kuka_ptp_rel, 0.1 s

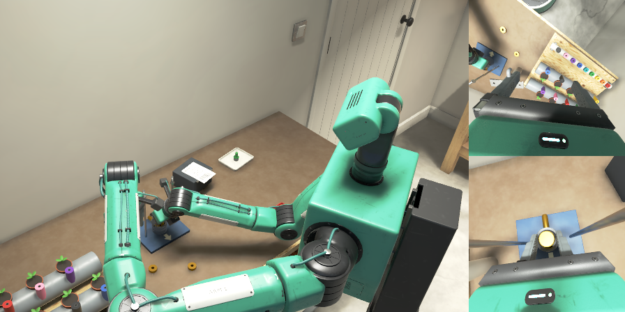R joints 26 -4 -26 82 -19 -84 -132, 694 -95 66, 52 -23 -82, -40 -92 0, 38. L joints 91 47 -82 103 92 -98 55, 584 242 350, 0 0 -100, 0 100 0, 110. Torso joints 722. Base. Camera 14 989 1346, 28 -74 -61, -91 -41 7

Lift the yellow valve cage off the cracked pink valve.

R: GRIP(28.5)
